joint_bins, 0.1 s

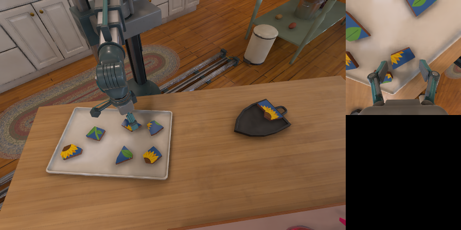R joints 27 89 78 78 0 -89 -114, 599 -279 43, 0 1 -100, -100 6 0, 76. Torso joints 588. Camera 1007 -381 627, -45 35 -82, 62 78 -1

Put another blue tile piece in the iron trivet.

128 127 128 128 128 129 128 202 128
